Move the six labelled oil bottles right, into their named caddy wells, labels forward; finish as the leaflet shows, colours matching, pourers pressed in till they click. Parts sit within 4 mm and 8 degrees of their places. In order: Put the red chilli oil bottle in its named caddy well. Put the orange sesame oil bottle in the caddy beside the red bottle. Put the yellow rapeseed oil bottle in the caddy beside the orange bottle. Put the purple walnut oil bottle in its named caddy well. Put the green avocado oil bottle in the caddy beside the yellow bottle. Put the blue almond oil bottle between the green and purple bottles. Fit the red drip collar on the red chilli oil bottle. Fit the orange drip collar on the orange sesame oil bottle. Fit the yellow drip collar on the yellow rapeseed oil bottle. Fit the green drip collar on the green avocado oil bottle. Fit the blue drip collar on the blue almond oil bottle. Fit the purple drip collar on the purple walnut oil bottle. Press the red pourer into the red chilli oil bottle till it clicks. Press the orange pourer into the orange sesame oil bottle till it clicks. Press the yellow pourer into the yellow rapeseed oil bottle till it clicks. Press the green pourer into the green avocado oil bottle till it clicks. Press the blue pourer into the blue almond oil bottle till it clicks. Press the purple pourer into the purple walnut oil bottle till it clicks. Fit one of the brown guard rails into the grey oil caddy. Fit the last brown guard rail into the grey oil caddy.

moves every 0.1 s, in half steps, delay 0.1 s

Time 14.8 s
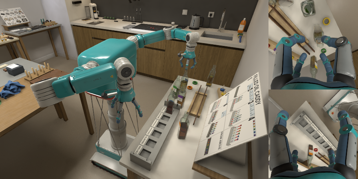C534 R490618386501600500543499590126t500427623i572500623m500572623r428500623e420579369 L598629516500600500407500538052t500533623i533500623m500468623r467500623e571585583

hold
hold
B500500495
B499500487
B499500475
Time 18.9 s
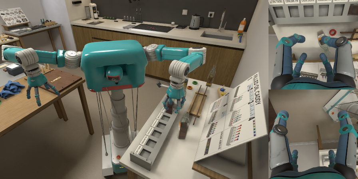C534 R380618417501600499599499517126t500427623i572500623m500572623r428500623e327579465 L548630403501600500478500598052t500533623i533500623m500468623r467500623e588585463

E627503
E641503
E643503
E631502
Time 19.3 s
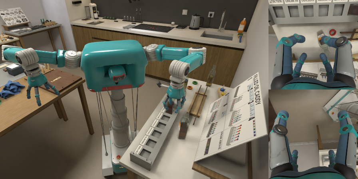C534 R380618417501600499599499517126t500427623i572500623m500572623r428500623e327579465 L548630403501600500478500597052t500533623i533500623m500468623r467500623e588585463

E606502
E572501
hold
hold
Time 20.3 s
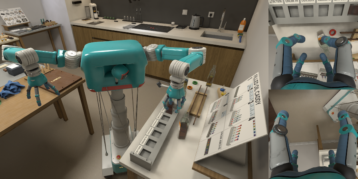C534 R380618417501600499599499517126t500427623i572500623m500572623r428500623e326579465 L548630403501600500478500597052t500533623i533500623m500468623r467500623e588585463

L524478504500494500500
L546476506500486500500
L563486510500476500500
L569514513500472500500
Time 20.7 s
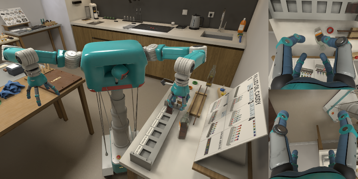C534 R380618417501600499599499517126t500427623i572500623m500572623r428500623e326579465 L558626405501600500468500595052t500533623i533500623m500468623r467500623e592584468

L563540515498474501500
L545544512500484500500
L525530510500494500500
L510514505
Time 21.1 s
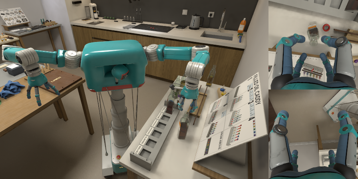C534 R380618417501600499599499517126t500427623i572500623m500572623r428500623e326579465 L568634407500600500456500590052t500533623i533500623m500468623r467500623e597588473

hold
hold
hold
L499506498t500495500i495500500m500505500r505500500
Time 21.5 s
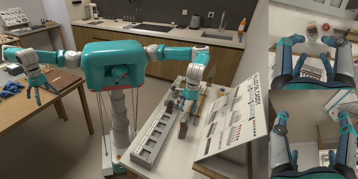C534 R380618417501600499599499517126t500427623i572500623m500572623r428500623e326579465 L568635407500600500456500590052t500533623i533500623m500468623r467500623e597588474

L499516498
L501532497t500495500m500505500r505500500
L502542499t500495500i495500500m500505500r505500500
L500538500t500495500i495500500m500505500r505500500
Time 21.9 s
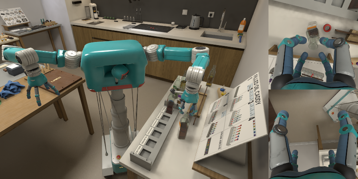C534 R380618417501600499599499517126t500427623i572500623m500572623r428500623e326579465 L568642406500600500456500590041t500527623i528500623m500473623r472500623e597591473

L498524501t500495500m500505500r505500500
L498510501t500495500i495500500m500505500r505500500
Lt500495500i495500500m500505500r505500500
Lt500495500i495500500m500505500r505500500
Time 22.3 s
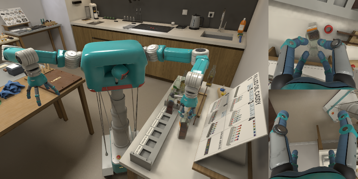C534 R380618417501600499599499517126t500427623i572500623m500572623r428500623e326579465 L568645406500600500456500590029t500521623i522500623m500478623r478500623e597592473

Lt500495500i495500500m500505500r505500500
Lt500495500i495500500m500505500r505500500
Lt500495500i495500500m500506500r501500500
Lt500501500i495500500m500501500
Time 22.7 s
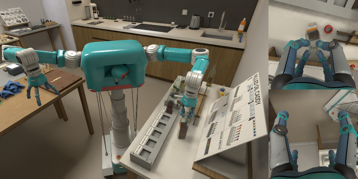C534 R380618417501600499599499517126t500427623i572500623m500572623r428500623e327579465 L568645406500600500456500590021t500516624i517500623m500482624r481500624e597592473

Lt500501499i495500500
Lt500497499i498500499m500505498r504500499
Lt500489495i490500494m500514493r514500494
L501496502t500484493i482500489m500522488r521500489
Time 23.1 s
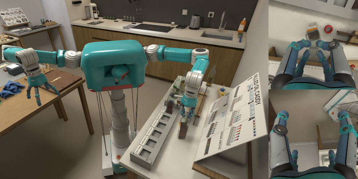C534 R380618417501600499599499517126t500427623i572500623m500572623r428500623e327579465 L568645406500600500456500590020t500516623i515500623m500483624r481500624e597592473

L501488502i481500489
L499476503m500521489
L495454508500502500500t500484491i480500488m500524487r522500488
L492436517500506500500t500482490i478500486m500526485r524500486
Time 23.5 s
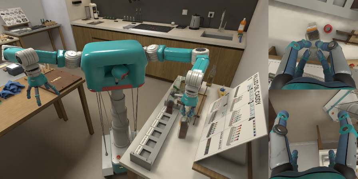C534 R380618417501600499599499517126t500427623i572500623m500572623r428500623e327579465 L568641407500600500456500590019t500515623i514500623m500484623r482500623e597591473

L483430534500514500500t500481489i476500485m500527483r526500484
L475436551500524500500
L464456572500530500500e517474539
L455476587500534500500e519476545
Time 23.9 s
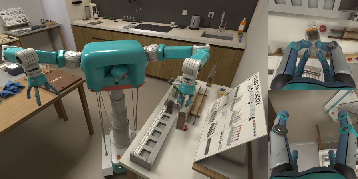C534 R380618417501600499599499517126t500427623i572500623m500572623r428500623e327579465 L563629417500600500471501596018t500515623i514500622m500484623r483500623e600585479

L453500591500536500500
L454518585500534500500
L463524573503526501500
L472522557503516501500
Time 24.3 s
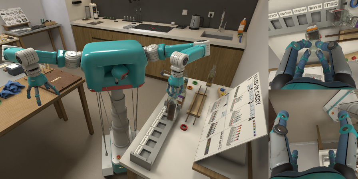C534 R380618417501600499599499517126t500427623i572500623m500572623r428500623e327579465 L553632435501600499495501600018t500515623i514500622m500484623r483500623e603584487

L480516540
L487510525
L495502510
hold
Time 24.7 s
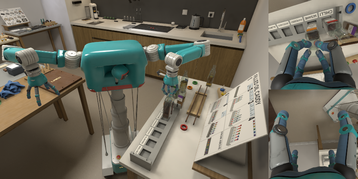C534 R380618417501600499599499517126t500427623i572500623m500572623r428500623e327579465 L550636440500600500498500600018t500515623i514500622m500484623r483500623e604584489

hold
L497496499
L496498498t500480488i477499486m501527483
L499502498
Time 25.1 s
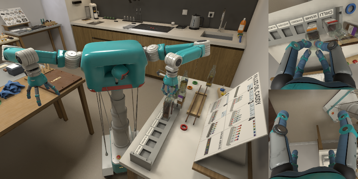C534 R380618417501600499599499517126t500427623i572500623m500572623r428500623e327579465 L550636440500600500498500600018t500515623i514500622m500484623r483500623e604584488

L500510500
L499518503
L499524503i477499486m501527482
L498520501i477499486m501527482
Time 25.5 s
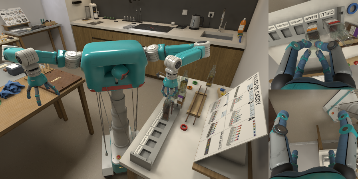C534 R380618417501600499599499517126t500427623i572500623m500572623r428500623e327579465 L550640440500600500498500600018t500515623i514500622m500484623r483500623e604586488

L498512501i477499486m501527482r526499484
L498504501i477499486m501527483r526499484
L499500503i477499486m501527483
Li477499486m502527483
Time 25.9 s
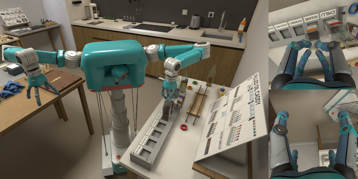C534 R380618417501600499599499517126t500427623i572500623m500572623r428500623e327579465 L550642440500600500498500600018t500515623i514500622m500484623r483500623e604587488

Li478499487m502527483r525499485
L501502502t500485492i483499491m501521489r520499490
L501500502t500495497i494500497m501508497r507500497
L501496502t500501500i501500500m500499500r499500500
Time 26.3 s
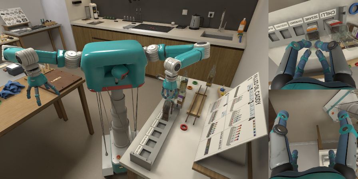C534 R380618417501600499599499517126t500427623i572500623m500572623r428500623e327579465 L550642440500600500498500600019t500515623i515500623m500484624r483500623e604587488

L501494502t500502500i502500500m500498500r498500500
L501492502t500503500i503500500m500497500r497500500
L500480500t500504500i504500500m500496500r496500500
L501464502t500512500i513500500m500489499r489500500
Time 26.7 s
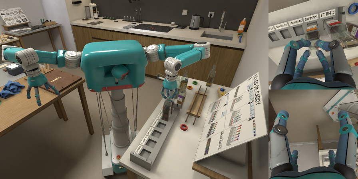C534 R380618417501600499599499517126t500427623i572500623m500572623r428500623e327579465 L550640440500600500498500600025t500519623i518500623m500480624r479500623e604587488

L503440505t500514500i517500500m500487500r488500500
L511420510500496500500i513500500e497462518
L533414527500488500500i507500500m500493500
L556422545499478498500
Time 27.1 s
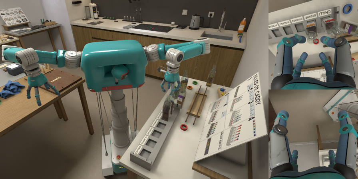C534 R380618417501600499599499517126t500427623i572500623m500572623r428500623e327579465 L553625442500600500494500600051t500532623i533500623m500468624r468500623e604580494

L575438560499466498500
L583454566500456500500
L584470568502446499500
L583480566501438497500
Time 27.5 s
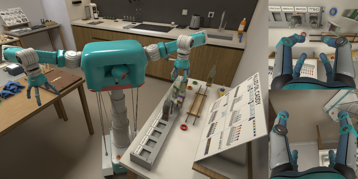C534 R380618417501600499599499517126t500427623i572500623m500572623r428500623e327579465 L571615456501600500463501593053t500533623i533500623m500467623r468500623e607576517

L579486564501434497500
L578492562502430499500
L577498560502430499500
L579502559501430497500
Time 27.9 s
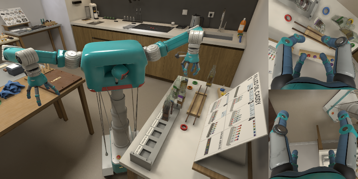C534 R380618417501600499599499517126t500427623i572500623m500572623r428500623e327579465 L588614469502600501422501562053t500533623i533500623m500467623r468500623e602574539

L579504559501432497500e472498572
L579508559502432499500
L578512558502432499500
L578518558502430499500
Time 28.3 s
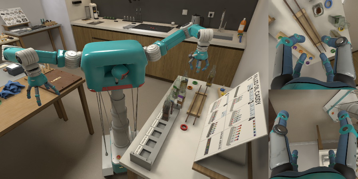C534 R380618417501600499599499517126t500427623i572500623m500572623r428500623e327579465 L606616482501600503401501515053t500533623i533500623m500467623r468500623e596572552

L578520558501432497500
L578520558501432497500
L577520556502432499500e487496517
L579522555502430499500e494500509
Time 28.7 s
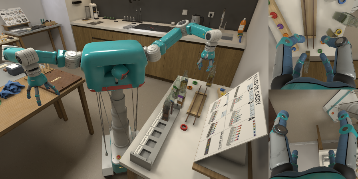C534 R380618417501600499599499517126t500427623i572500623m500572623r428500623e327579465 L623621495500600504407502464053t500533623i533500623m500467623r468500623e591570558

L579520555502430499500
L578518558503432501500
L576516561503432501500
L573516565502432499500
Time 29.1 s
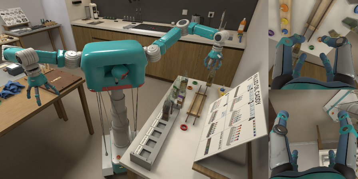C534 R380618417501600499599499517126t500427623i572500623m500572623r428500623e327579465 L640625508497600505437502422053t500533623i533500623m500467623r468500623e591570558

L571518573502436499500
L568518583500440500500
L565520594500448500500e510512496
L563524598500456500500e515518493
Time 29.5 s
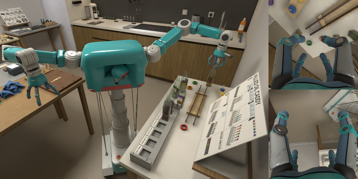C534 R380618417501600499599499517126t500427623i572500623m500572623r428500623e327579465 L655630526495600504478502402053t500533623i533500623m500467623r468500623e593570556

L555524596500470500500e515518491
L543520584502482499500e517518489
L529512562502492499500
L518506536
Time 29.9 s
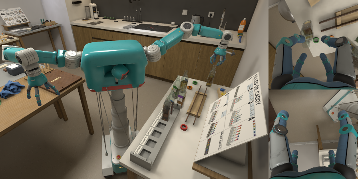C534 R380618417501600499599499517126t500427623i572500623m500572623r428500623e327579465 L664634543494600503494502400053t500533623i533500623m500467623r468500623e596574554

L509502518
hold
hold
hold
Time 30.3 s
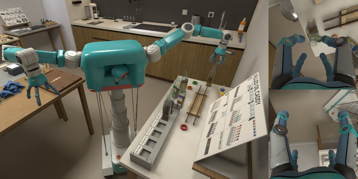C534 R380618417501600499599499517126t500427623i572500623m500572623r428500623e327579465 L665635546494600503494503400053t500533623i533500623m500467623r468500623e597575553

L497508502t500495500i496500500m500505500r505500500
L496518505t500494500i495500500m500506500r506500500
L496532505
L498542504t500494500i495500500m500506500r506500500
